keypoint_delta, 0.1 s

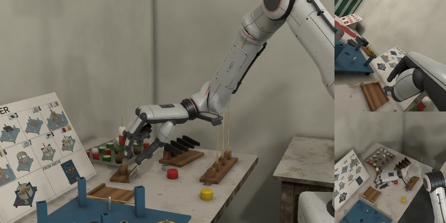R -94 398 1260, -52 85 -12, -80 -53 -29, 5, tips 22 48 177, 22 86 178, 9 62 106, -14 57 94, -30 56 84. Base. Camera 522, 0 21 98, 100 0 0

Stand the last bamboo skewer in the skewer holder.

R476501489505501506513508502t500500500i499500499m500500500r500500500l500500500 B500500500
